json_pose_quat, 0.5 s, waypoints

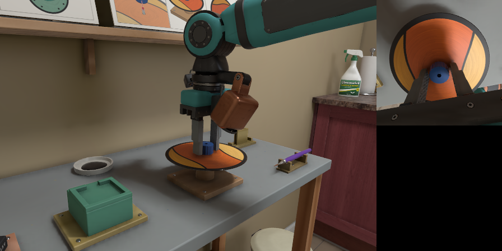R 492 259 83, 0 0 -100, 21 -98 0, 39. Camera 38 544 265, 86 -45 -25, -46 -89 2
{"arm": {"position": [0.492, 0.259, 0.083], "rotation": [0.001, -0.994, -0.106, -0.001], "gripper": 0.039}}

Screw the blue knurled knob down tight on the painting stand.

{"arm": {"position": [0.492, 0.259, 0.082], "rotation": [0.000, -0.987, -0.158, 0.000], "gripper": 0.017}}
